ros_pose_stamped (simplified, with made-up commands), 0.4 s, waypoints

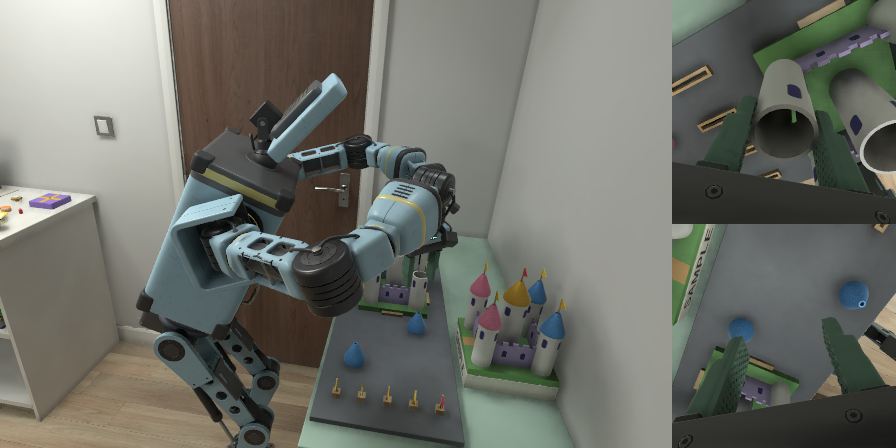R 476 -285 1113, 0 0 -100, -86 -51 0, 57. L 564 61 1035, 1 0 -100, -76 -65 -1, 42. Base. Camera 258 -1063 1570, 4 92 -40, 100 -2 5
right_pose: {position: {x: 0.4763, y: -0.2854, z: 1.1134}, orientation: {x: 0.868, y: -0.496, z: 0.000, w: 0.000}}
right_gripper: {position: 0.0575}
left_pose: {position: {x: 0.5641, y: 0.0609, z: 1.0350}, orientation: {x: -0.908, y: 0.419, z: -0.004, w: 0.003}}
left_gripper: {position: 0.0425}
base: {forward: 0.0000, left: 0.0000, turn_left: 0.000}

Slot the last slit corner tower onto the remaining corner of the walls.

left_pose: {position: {x: 0.5637, y: 0.0608, z: 1.0245}, orientation: {x: -0.908, y: 0.419, z: -0.004, w: 0.003}}
left_gripper: {position: 0.0391}
